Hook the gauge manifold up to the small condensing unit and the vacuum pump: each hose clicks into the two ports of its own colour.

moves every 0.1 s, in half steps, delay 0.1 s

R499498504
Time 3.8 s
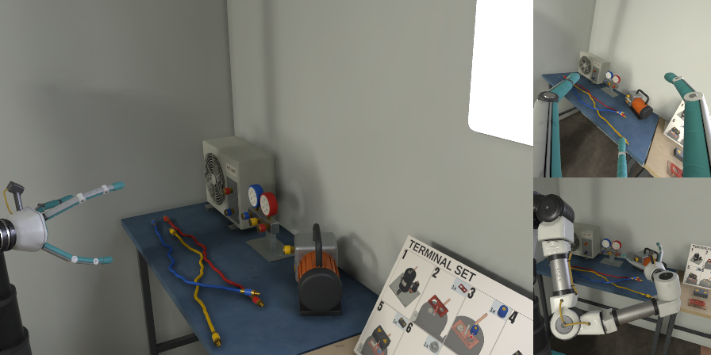C519 R406610529556517581579520441175t500404700i583548700m417548700e297632519

B505502500
B516506500
B531513500
B543518500
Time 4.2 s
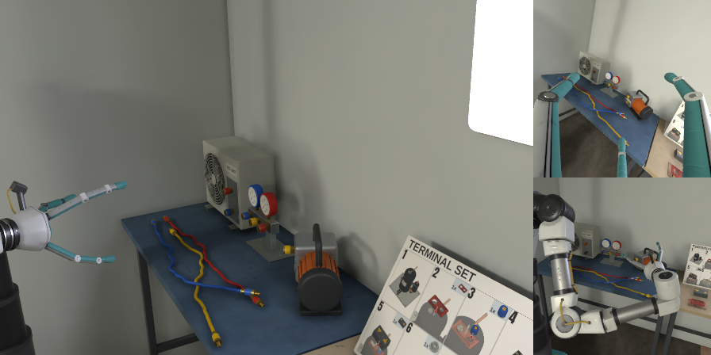C519 R408611531556516581579520442175t500404700i583548700m417548700e299632522

B549521500
B549520501
B542517501
R501500496 B530511500
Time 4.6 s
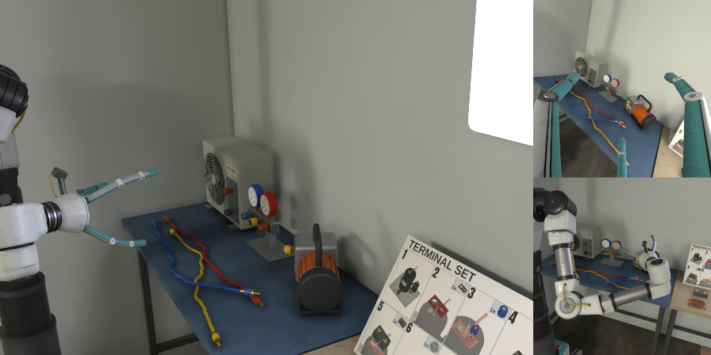C519 R421610551556517581579519442175t500404700i583548700m417548700e311632538

B514504500
hold
hold
hold
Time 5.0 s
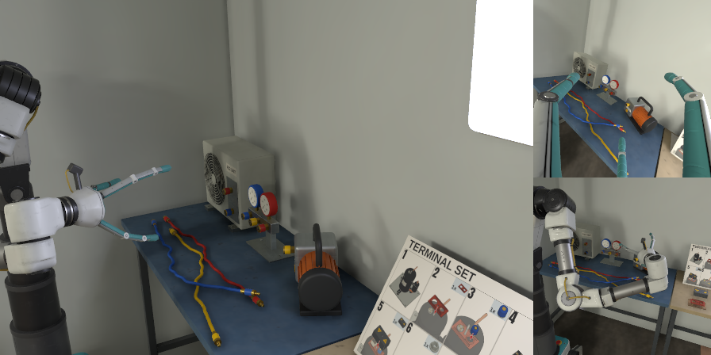C519 R425610554556516581579520442175t500404700i583548700m417548700e317632544

hold
hold
hold
hold
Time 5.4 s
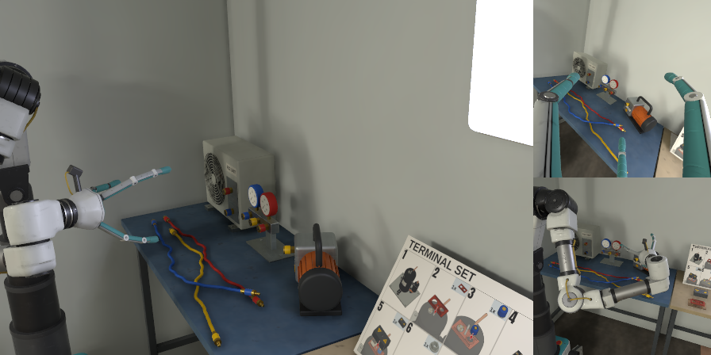C519 R425611554556516581579520442175t500404700i583548700m417548700e317632544

hold
hold
hold
R504498503506502503500t500505500i496498500m504498500
R507498503515506509500t500510500i491495500m509495500
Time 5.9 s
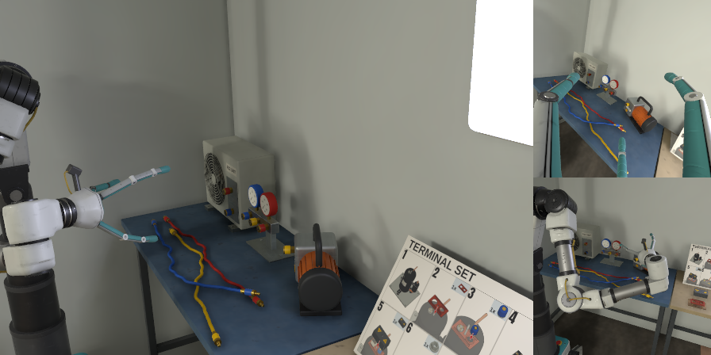C519 R425610554556516581579520442175t500404700i583548700m417548700e317632544

R516498503527510517500t500512500i490494500m510494500
R522498502540514526500t500511500i491495500m509494500
R533498500556520537500t500511500i491495500m509495500
R541500500569522546500t500511500i490495500m510495500
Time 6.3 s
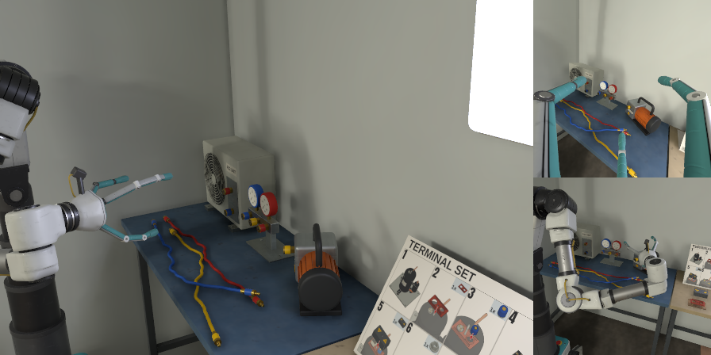C519 R428610554559510580573536442150t500419700i571541700m429541700e317633546

R547500501578522552500t500511500i491495500m510495500
R549502499584522553500t500511500i491494500m510494500
R551506498586520553500t500511500i491494500m509494500
R552508496586520553500t500511500i490494500m510494500
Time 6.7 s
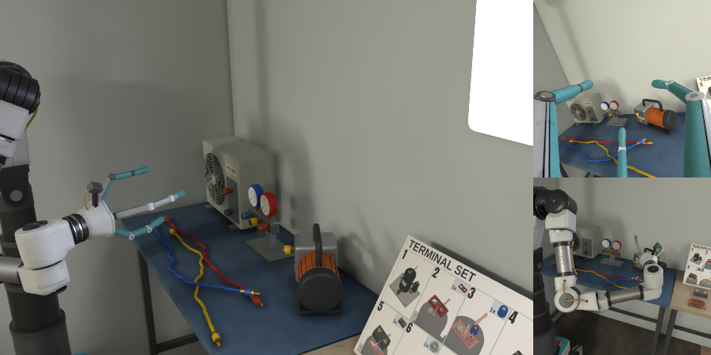C519 R436609553568494573550576459122t500433700i559534700m442534700e317636551

R552512496588518551500t500511500i490495500m510494500
R554514494588516551500t500511500i490495500m510494500
R554520494588514551500t500512500i490494500m510494500
R556522494588514549500t500512500i490494500m510494500
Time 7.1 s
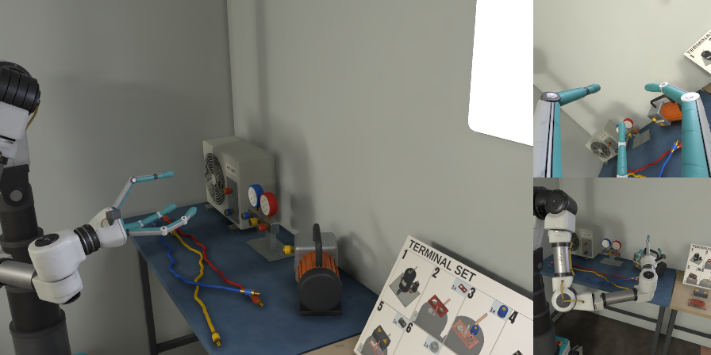C519 R445611551578483560522598500094t500448700i547527700m454526700e316639558

R556528494588514549500t500512500i490494500m510494500
R556530494591516548500t500512500i490494500m511494500
R556536492591516546500t500512500i490494500m511494500
R556540492591518546500t500513500i489494500m511494500
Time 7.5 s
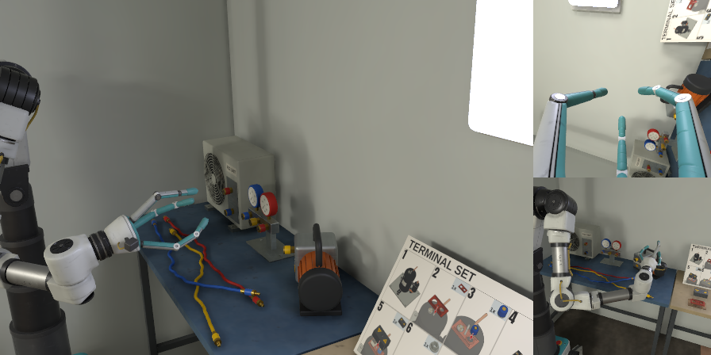C519 R455615548588479544497588547064t500463700i534520700m467519700e315641562

R556546492591520544500t500513500i489494500m511494500
R556550494590522542500t500513500i489494500m511494500
R552556496590524540500t500506500i489494500m511494500
R549562497589526537500t500506500i495497500m505497500
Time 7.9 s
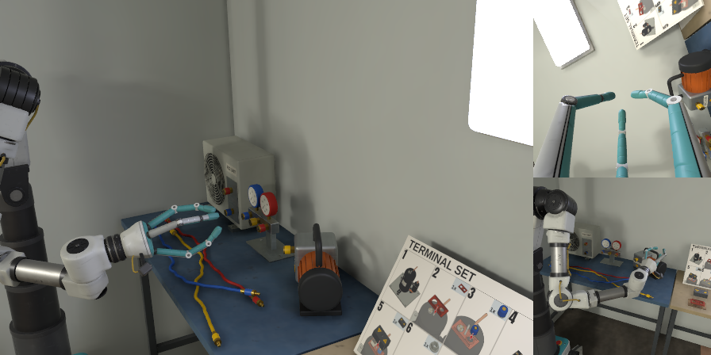C519 R465623545596484524487551585032t500480700i521512700m480511700e314642565

R545564500585528535500i495497500m504497500
R540564502580530530500t500505498i495497498m505497498
R536566505574534528500t500512496i485491495m515491495
R531566506566534525500t500499500i499499500m501500500
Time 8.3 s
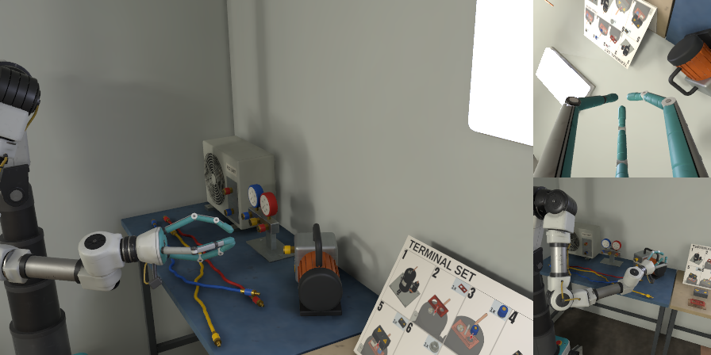C519 R473634543600496504496504600017t500486699i513508699m487507699e314642565

R527566507560536526500t500496502m496502502
R523566508556536525500m492505503
R518568512550538526500
R514566513546538525500
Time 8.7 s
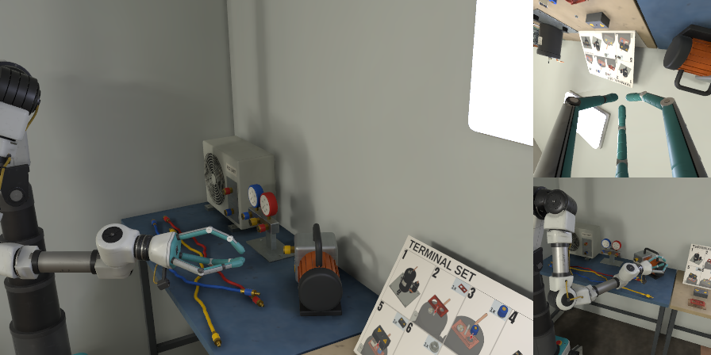C519 R478647543598512485517471594018t500484700i513508699m487508700e316642564

R507566516539540528500
R503566517535540529500
R500564520530540532500
R496564522526538535500
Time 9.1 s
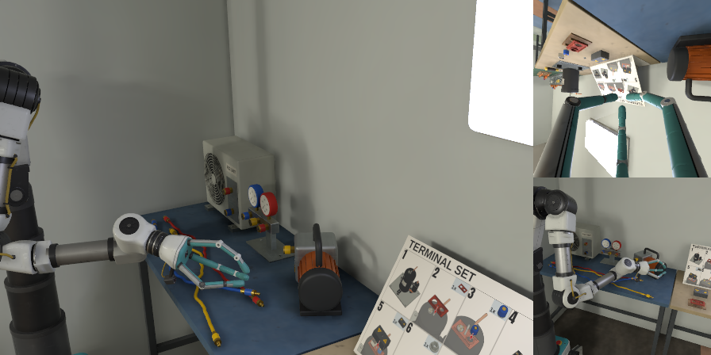C519 R479659544590531469542455579019t500484700i514508699m486508700e322644566

R491562525523538539500
R485560528521538541500
R480558531518538542500
R473556534516538546500
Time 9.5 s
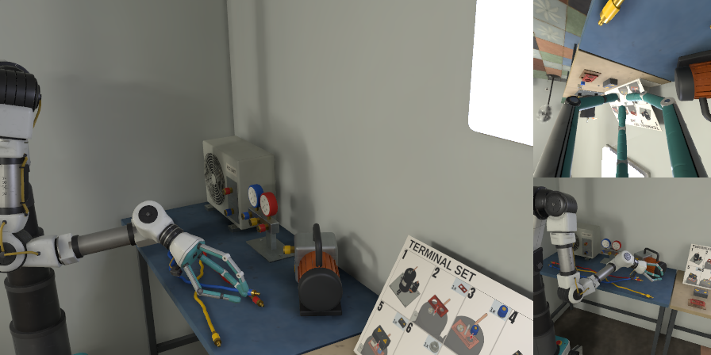C519 R476671547573553457566457561019t500484700i514508699m486508700e333648574

R467556536513540549500
R460554539513540551500
R458548539511536549500
R461538535508530542500
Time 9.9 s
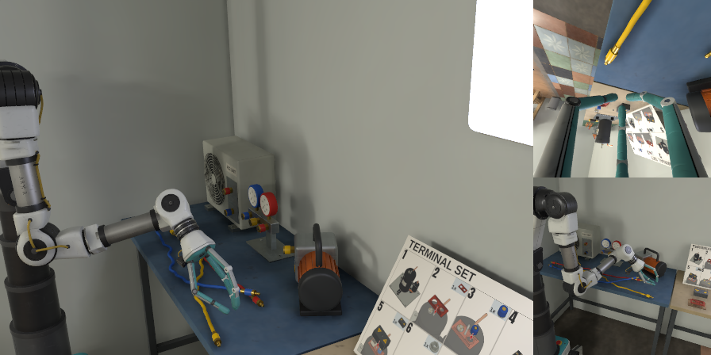C519 R470682552546572449587474542019t500484700i514508699m486508700e346651586

R466528528506524534500
R474518521503518525500
R481510515503512517500
R486506508502506511500
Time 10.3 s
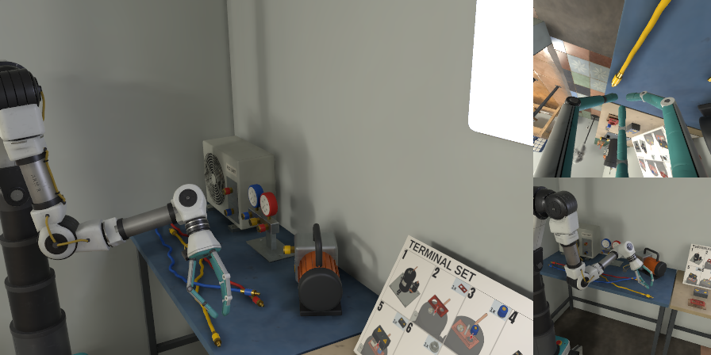C519 R463688556525581447595490529019t500484700i514508699m486508700e356650595

R491502504501504506500
hold
hold
hold
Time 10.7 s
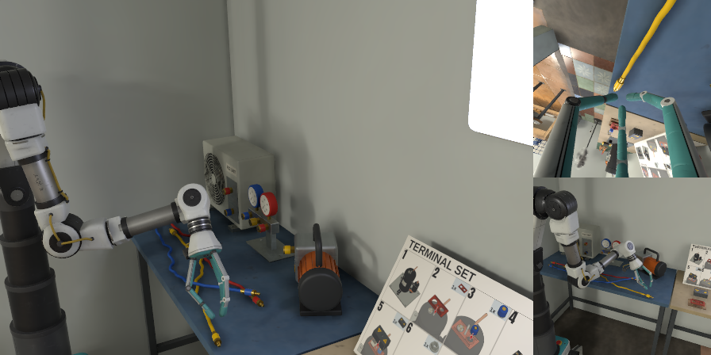C519 R462688557521582447596493527019t500484700i514508699m486508700e359650597

hold
R498496500
R498494500
R496492499
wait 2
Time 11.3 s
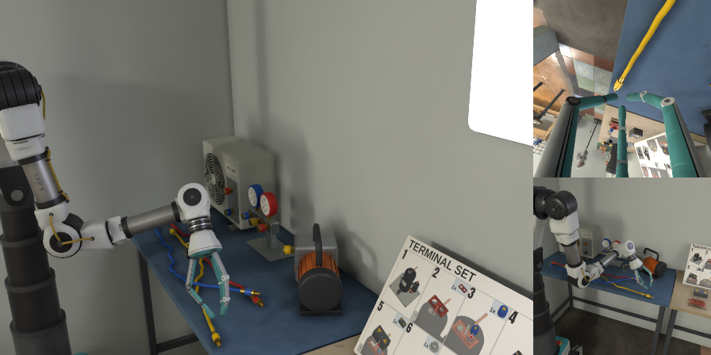C519 R462688557521582447596493527019t500484700i514508699m486508700e359650597

hold
R498498502t500489500i496498500m504498500
Rt500484500
Rt500484500m504498500
Rt500488500
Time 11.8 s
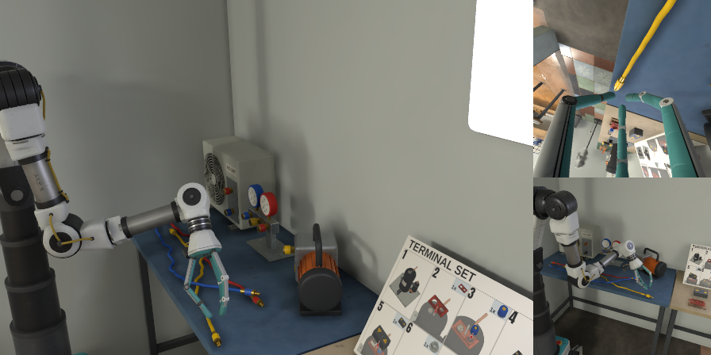C519 R462688557521582447596493527021t500474700i511506699m489507700e359650597

hold
hold
hold
hold
hold
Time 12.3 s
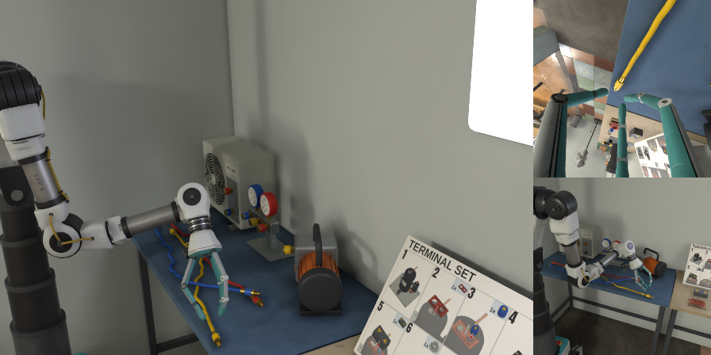C519 R462688557521582447596493527027t500462700i510506699m491506700e359650597

R495522503500498500500t500506500i496498500m505497500
R493544505502496500500
R493564505t500506500i496498500m505497500
R493562503t500506500i496497500m504498500
R495550503500498498500t500506500i496497500
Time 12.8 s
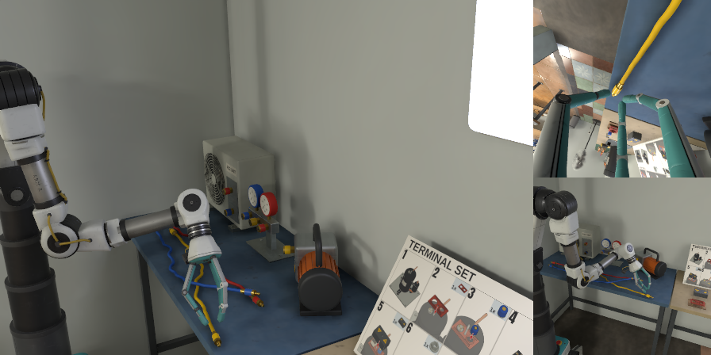C519 R461694558521582447596493528017t500468700i506504700m495503700e357650596

R496534501t500506500
R496518501t500506499
R494510499t500506500
R494504499t500506500
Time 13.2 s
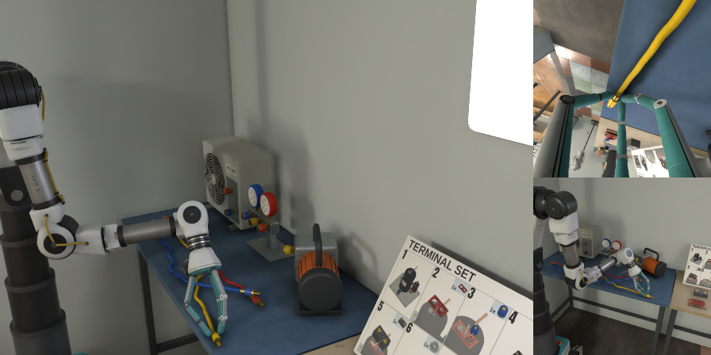C519 R461701558522582448595493529011t500476700i505502700m495502701e355650596

Rt500505500
Rt500506498i489495495m511494495
Rt500518493i474485486m527485486
Rt500530487i460478475m540477475
